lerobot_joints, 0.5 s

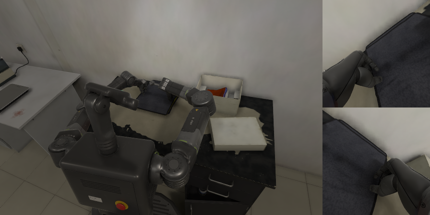R joints 108 17 -107 71 63 -62 78, 701 -75 40, 2 4 -100, 98 -20 1, 12, tips 15 27 126, 16 64 128, 6 44 74, -10 40 66, -21 39 59. L joints 87 21 -66 58 56 -61 25, 743 131 39, 1 -6 -100, -98 20 -2, 7, tips 15 -31 126, 16 -63 126, 7 -44 73, -10 -40 65, -21 -39 59. Torso joints 149. Base. Camera -209 -303 870, 68 23 -70, 22 -97 -10
{"right_j1.pos": 107.8, "right_j2.pos": 16.7, "right_j3.pos": -106.9, "right_j4.pos": 70.6, "right_j5.pos": 62.8, "right_j6.pos": -61.8, "right_j7.pos": 78.1, "right_grip.pos": 12, "right_thumb_x.pos": 14.6, "right_thumb_y.pos": 27.3, "right_thumb_z.pos": 125.7, "right_index_x.pos": 15.6, "right_index_y.pos": 64.3, "right_index_z.pos": 127.6, "right_middle_x.pos": 6.4, "right_middle_y.pos": 43.6, "right_middle_z.pos": 73.9, "right_ring_x.pos": -10.0, "right_ring_y.pos": 40.1, "right_ring_z.pos": 65.8, "right_little_x.pos": -21.1, "right_little_y.pos": 39.2, "right_little_z.pos": 59.3, "left_j1.pos": 87.3, "left_j2.pos": 21.0, "left_j3.pos": -65.8, "left_j4.pos": 58.2, "left_j5.pos": 55.7, "left_j6.pos": -61.2, "left_j7.pos": 24.5, "left_grip.pos": 8, "left_thumb_x.pos": 14.8, "left_thumb_y.pos": -30.9, "left_thumb_z.pos": 125.7, "left_index_x.pos": 15.7, "left_index_y.pos": -62.6, "left_index_z.pos": 126.3, "left_middle_x.pos": 6.5, "left_middle_y.pos": -43.7, "left_middle_z.pos": 73.2, "left_ring_x.pos": -9.6, "left_ring_y.pos": -40.0, "left_ring_z.pos": 65.2, "left_little_x.pos": -20.9, "left_little_y.pos": -39.0, "left_little_z.pos": 58.7, "t1.pos": 149.0, "forward.pos": 0.0, "left.pos": 0.0, "turn_left.pos": 0.0}

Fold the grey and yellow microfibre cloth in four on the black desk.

{"right_j1.pos": 109.2, "right_j2.pos": 16.9, "right_j3.pos": -105.6, "right_j4.pos": 70.7, "right_j5.pos": 64.2, "right_j6.pos": -63.4, "right_j7.pos": 76.5, "right_grip.pos": 38, "right_thumb_x.pos": 14.8, "right_thumb_y.pos": 11.3, "right_thumb_z.pos": 124.5, "right_index_x.pos": 15.1, "right_index_y.pos": 81.6, "right_index_z.pos": 125.4, "right_middle_x.pos": 6.4, "right_middle_y.pos": 43.3, "right_middle_z.pos": 73.5, "right_ring_x.pos": -10.0, "right_ring_y.pos": 40.1, "right_ring_z.pos": 65.8, "right_little_x.pos": -21.6, "right_little_y.pos": 39.0, "right_little_z.pos": 59.3, "left_j1.pos": 89.0, "left_j2.pos": 21.0, "left_j3.pos": -64.9, "left_j4.pos": 58.6, "left_j5.pos": 56.4, "left_j6.pos": -63.4, "left_j7.pos": 24.3, "left_grip.pos": 38, "left_thumb_x.pos": 15.3, "left_thumb_y.pos": -11.5, "left_thumb_z.pos": 124.6, "left_index_x.pos": 15.2, "left_index_y.pos": -81.5, "left_index_z.pos": 125.8, "left_middle_x.pos": 6.5, "left_middle_y.pos": -43.8, "left_middle_z.pos": 73.4, "left_ring_x.pos": -9.7, "left_ring_y.pos": -40.1, "left_ring_z.pos": 65.5, "left_little_x.pos": -20.7, "left_little_y.pos": -39.1, "left_little_z.pos": 59.0, "t1.pos": 149.0, "forward.pos": 0.0, "left.pos": 0.0, "turn_left.pos": 0.0}
